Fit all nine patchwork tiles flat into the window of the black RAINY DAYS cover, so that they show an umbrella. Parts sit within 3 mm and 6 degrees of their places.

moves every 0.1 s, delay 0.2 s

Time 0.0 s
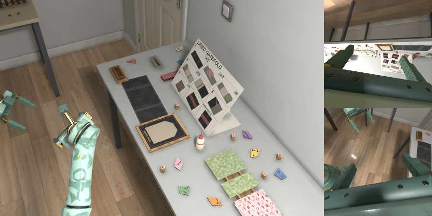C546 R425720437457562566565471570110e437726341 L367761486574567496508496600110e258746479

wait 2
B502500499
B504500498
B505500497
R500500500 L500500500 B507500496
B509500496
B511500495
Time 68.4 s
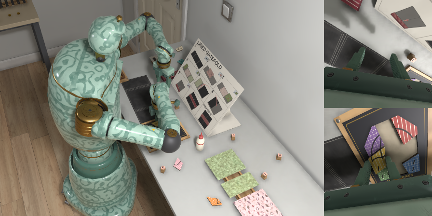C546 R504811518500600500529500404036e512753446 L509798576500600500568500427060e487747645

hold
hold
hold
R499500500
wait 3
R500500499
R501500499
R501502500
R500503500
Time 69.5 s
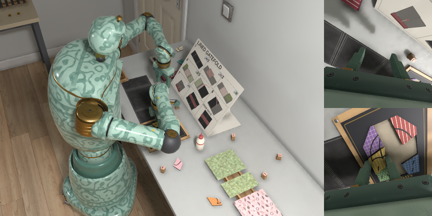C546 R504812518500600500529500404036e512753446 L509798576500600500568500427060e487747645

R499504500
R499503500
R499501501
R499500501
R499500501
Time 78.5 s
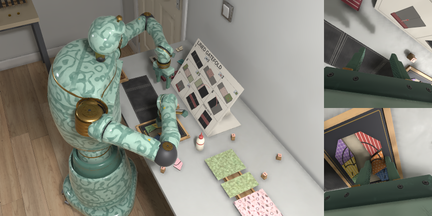C546 R512811501499600500532500405033e507750429 L509798576500600500568500427060e487747645

R499503500
hold
R500501499
R501500498
R501500499
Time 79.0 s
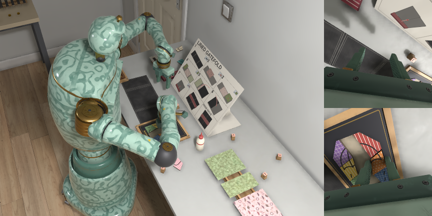C546 R512813501500600500532500405033e507751429 L509798576500600500568500427060e487747645

hold
R500500500
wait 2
R500500500500500500510
R500500500500500500507
hold
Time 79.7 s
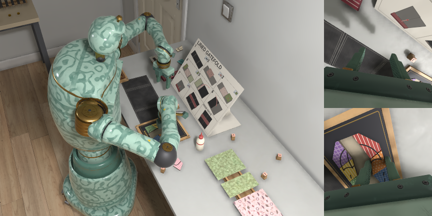C546 R512813501500600500532500405033e507751429 L509798576500600500568500427060e487747645

R499500500
R499494499500501500500
R500484499500504500500
R503476492501510498519
R508474480502519496500
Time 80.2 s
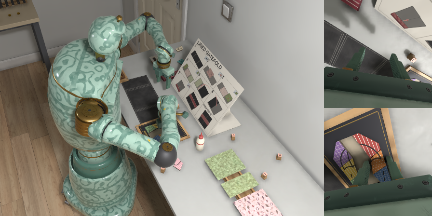C546 R512812500500600500531500405040e507751429 L509798576500600500568500427060e487747645

R512478469503525495500
R514486463503526495500
R516493459502526496500
R516498458500526499500
R515502457500527503500
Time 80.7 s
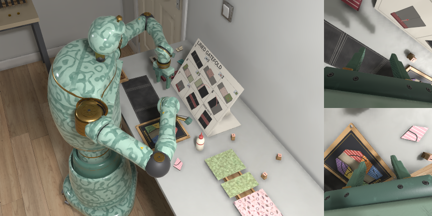C546 R518801487508600503493504400059e500746416 L509798576500600500568500427060e487747645

R513507459499527505500
R511514464499525506500
R508521472499523506500
R504522482499517504500
R501517492499510501500
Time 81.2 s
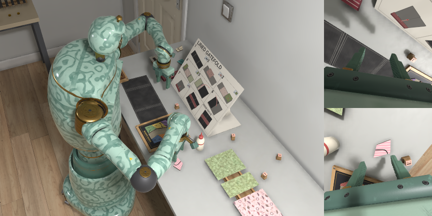C546 R525805465502600501447502415059e489748402 L509798576500600500568500427060e487747645

R500510498
R500504500500501500500
hold
hold
hold
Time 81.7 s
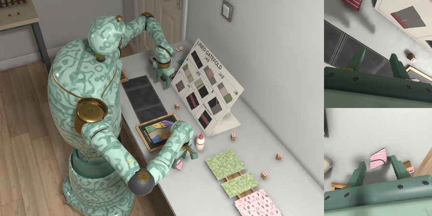C546 R526812462500600500436500423059e486752401 L509798576500600500568500427060e487747645

R500505500
R500511500
R500510500
R499505500
R499501500
hold
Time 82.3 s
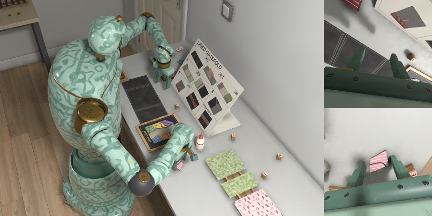C546 R526815462500600500436500423059e486754402 L509798576500600500568500427060e487747645

R500499500500500500496
hold
R499500500500500500496
R499500500500500500496
R500500500500500500496
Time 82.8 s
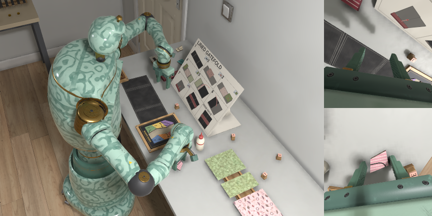C546 R526815462500600500436500423054e486754402 L509798576500600500568500427060e487747645

R500499500500500500496
R500499500500500500496
R499499500500500500496
R499500500500500500496
R499500500500500500496
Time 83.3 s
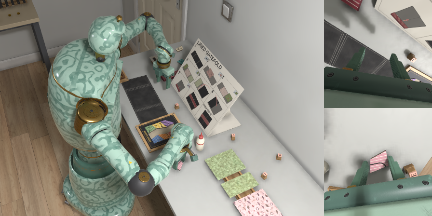C546 R526815462500600500436500423044e486754402 L509798576500600500568500427060e487747645

hold
R500500500500500500496
R500500500500500499505
hold
R500500500500500500500
hold
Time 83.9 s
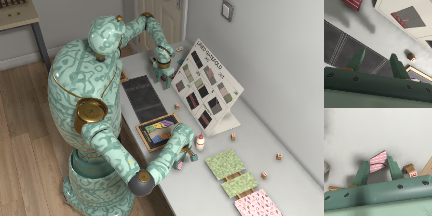C546 R526815462500600500436500423043e486754402 L509798576500600500568500427060e487747645

hold
R499488500500501499500
R497476503500503499500
R490470515501507497500
R483470528501510494500
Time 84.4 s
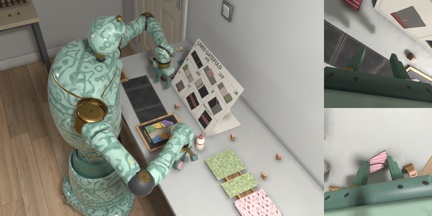C546 R526814462500600500436500423043e486753402 L509798576500600500568500427060e487747645

R477477537502512494500
R473486543503513495500
R470494544502512500500
R469499544502512504500
R469503544500512506500
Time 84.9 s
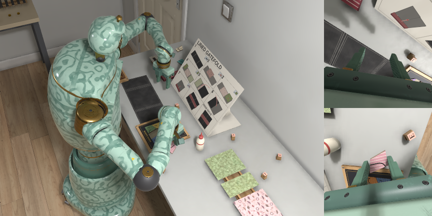C546 R517801477509600502423509436043e492752407 L509798576500600500568500427060e487747645

R469507543499512507500
R473513538499511507500
R478519530499510505500e509516532
R487519517500506502500e504509517
R495514506500503500500e501504504
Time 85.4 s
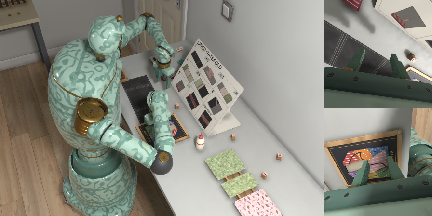C546 R501804500500600501411500455043e504760428 L509798576500600500568500427060e487747645

R499508500e499502499
Re499501498
hold
hold
R499504500
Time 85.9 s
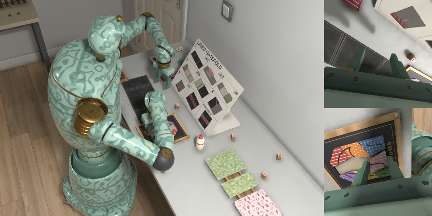C546 R498811504498600500408499461043e505763433 L509798576500600500568500427060e487747645

R499507500501500499500
R499507500
R499504500
R499502499
R498502499
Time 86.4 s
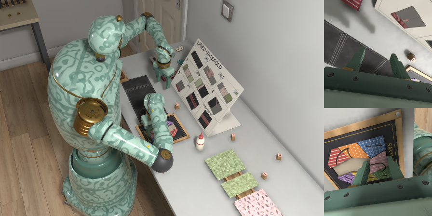C546 R498813505499600501408500461043e504764432 L509798576500600500568500427060e487747645

hold
hold
hold
R499500500500500500510 L499500506500493500504
R500498499500500500517 L499500513500485500500
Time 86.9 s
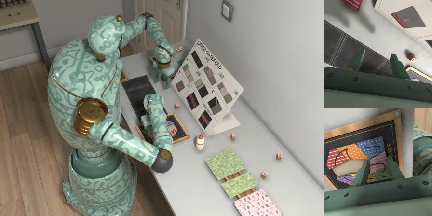C546 R497813504499600501408500461043e504765432 L509798576500600500568500427060e487747645

R500488498500501499500 L498500520500478500500
R502476495500503498500 L498500524501472500500
R509469483500506496500 L498500527501469500500
R517468470501508495500 L497500527501469500500
R521472460501509495500 L497500527500469500500
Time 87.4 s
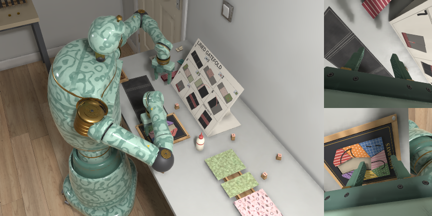C546 R498807503502600501407502463060e505762431 L509799585500600500590500457064e479746650

R522478455501510496500 L498500527500468500500
R524482453500510496500 L498500528501468500500
R524485452500510496500 L498500528501469500500
R525486452499510495500 L499500527501469498500
R525487452499510494500 L500500527501469497500
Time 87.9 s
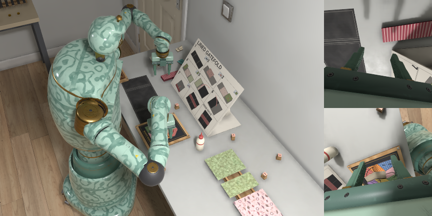C546 R510794480510599502403510480060e495751410 L508799600500600500599500514064e464741656

R523488455499509494500 L500500528501469496500
R520490461499508495500 L501500528502469496500
R515492472499506496500 L502500528502469495500
R509495483500504498500 L504500528502470494500
R504497492500502499500 L505500528502470493500
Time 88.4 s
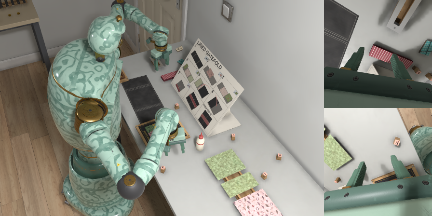C546 R521788457519598499402519496060e478745394 L509799615505600503575494566064e451734658

R501499497 L505500527502470493500e485497500
L506500527501470492500e486499499
L507500527501469492500e488499500
L507500527500469492500
L508500527500470492500
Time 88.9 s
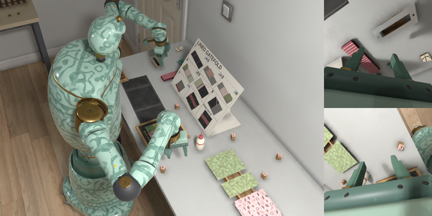C546 R523787453521598499402521499060e475745392 L512799629515598510527486595064e442731658

L509500527499470492500
L511500526499470491500
L511500526498470492500
L512500525497470492500
L513500525496470492500
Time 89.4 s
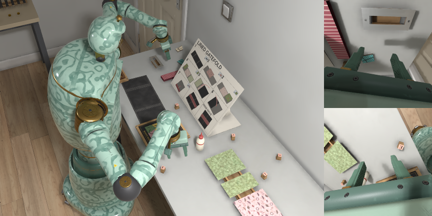C546 R523787453521598499402521499060e475744392 L517800644521596519470488595064e439731658

L514500524495470492500
L514500523495471493500
L514500523495471493500
L515500523495470492500
L515501523495470491500
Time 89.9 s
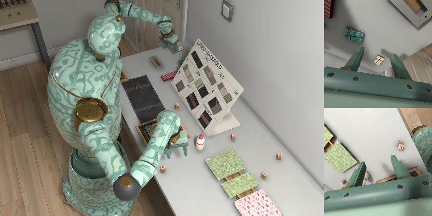C546 R523787454521598499402521499060e475744392 L525800656523595522424504564064e442733658

L514503523494471493500
L513504522492471496500
L512505520489472500500
L510507517487473504500
L509509515486473507500
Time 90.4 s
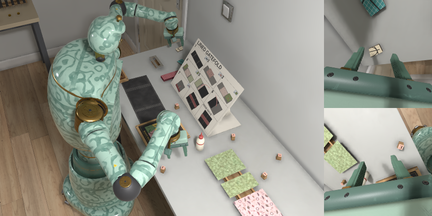C546 R523787454521598499402521499060e475744392 L533802668520596521403518513064e449735658

L507511514486474508500
L506513511489475507500
L504515508493477506500
L501514504496484503500
L500511501499492501500
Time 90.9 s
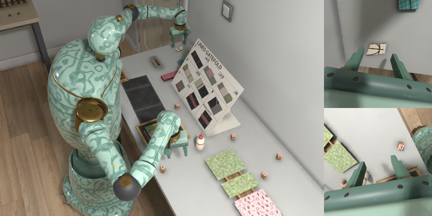C546 R523787454521598499402521499060e475744392 L537808675502600502407503464064e465741656

L499506500
hold
hold
hold
hold
L500499500
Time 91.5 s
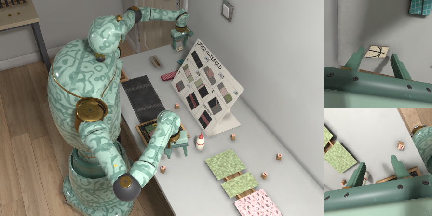C546 R523787454521598499402521499060e475744392 L537812676500600500411500453064e469743654

hold
L501499500
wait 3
L500505499
L500510499
L500509499
L500504499
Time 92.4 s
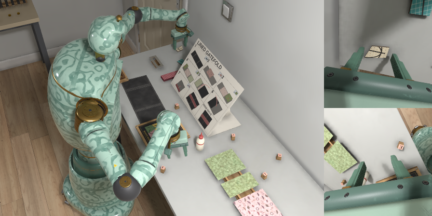C546 R523787454521598499402521499060e475744392 L538813676500600500411500454064e470743654

L500501499
L500500500
hold
L500499500500500500496
hold
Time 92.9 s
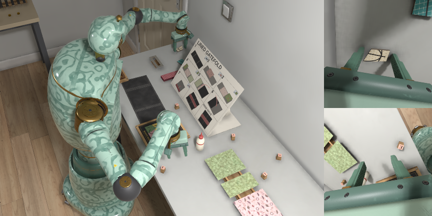C546 R523787454521598499402521499060e475744392 L538815675500600500411500454064e470744654

L499499500500500500496
hold
L500500500500500500496
L500500500
L500500500500500500496
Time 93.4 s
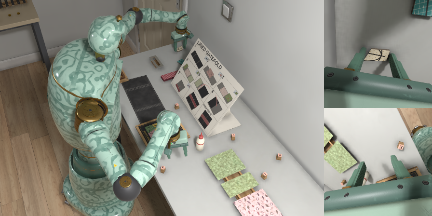C546 R523787454521598499402521499060e475744392 L538815675500600500411500454052e470744654

L499499500
L499499500500500500496
hold
L500500500500500500496
L500500500500500500505
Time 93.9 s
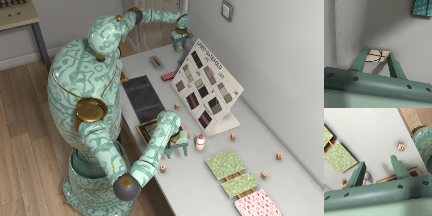C546 R523787454521598499402521499060e475744392 L538815675500600500411500454048e470744654

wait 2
L499488499500504499500
L498476495501508499500
L495470483504515496500
L492472471508522493500
L489479463511526492500
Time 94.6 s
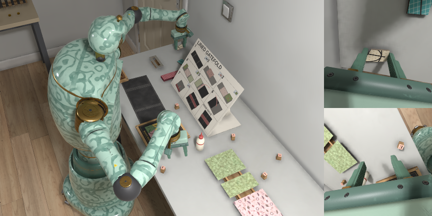C546 R523787454521598499402521499060e475744392 L538810675501600501409501459047e468742655

L488486459512526491500
Re500500499 L488493455512526493500e472495503
L486496452510527495500
L484499449507528499500
L482500447504529504500
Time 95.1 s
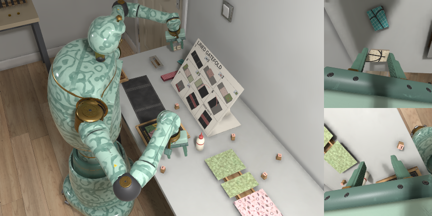C546 R523787454521598499402521499060e475744392 L532800656519597517402519504047e451736658

L482501446501528507500
L482501446500528509500
L482501446498529511500
L482501446497529512500
L484501446497529511500
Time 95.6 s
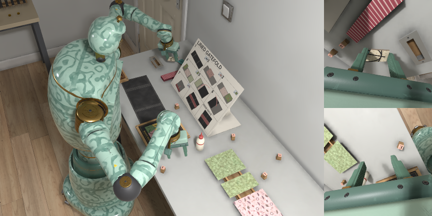C546 R523787454521598499402521499060e475744392 L523800629522596514416512553047e449736658

L486500446497528511500
L488500445497529510500e542512490
L491500444498529509500e548509487
L494500445498529506500e551510480
L497500445499529504500e552509477
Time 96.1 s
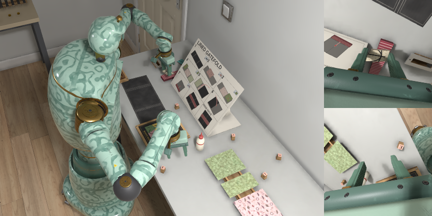C546 R523787454521598499402521499060e475744392 L515800600507600503454501589047e465741656

L499501445499529501500e552510470
L502500445499529498500
L504499445499529496500
L506499445499529494500
L507500445498529493500
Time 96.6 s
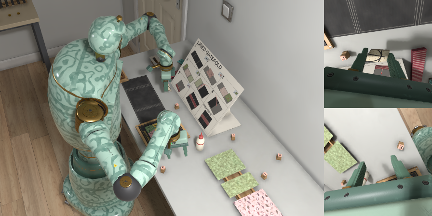C546 R523787454521598499402521499060e475744392 L513801571503600500506500600047e493745641

L507500445497529493500
L507500445498529495500
L506500445499529497500
L505503446502529502500
L504507449504528505500
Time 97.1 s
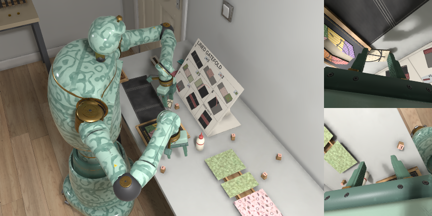C546 R523787454521598498402521499060e475744392 L516801542511599495556498583047e513746617

L504513455504526506500
L503518464504522505500
L501518479502515502500
L501514492500508500500
L500508500
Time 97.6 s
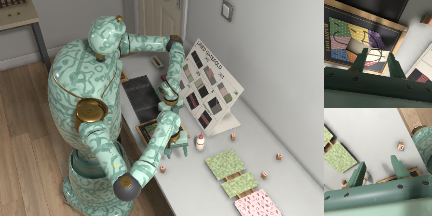C546 R523787453521598499402521499060e475744392 L518806517501600499589499546047e522746590

L500503501
hold
hold
L499501500
L498502500
